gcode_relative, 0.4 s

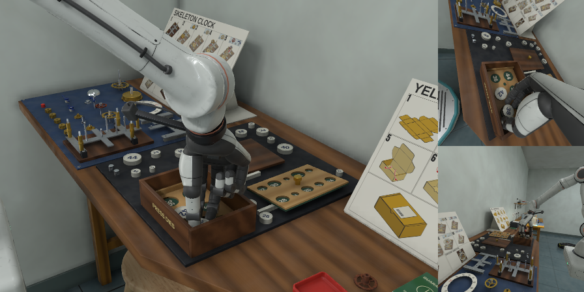R 496 -127 53, -18 -17 -97, 68 69 -24, 32, tips 22 39 176, 34 92 178, 9 93 178, -14 60 84, -31 58 77. Base. Camera 178 -754 555, 44 78 -45, 87 -49 1

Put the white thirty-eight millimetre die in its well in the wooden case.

G91 G1 X-0.2 Y0.4 Z-0.5 A0.0 B0.0 C0.0 S39.3
M100 (thumb) 0.0 -3.6 0.2
M100 (index) 0.1 5.0 0.1
M100 (middle) 0.0 3.3 0.2
M100 (ring) 0.0 -0.6 1.6
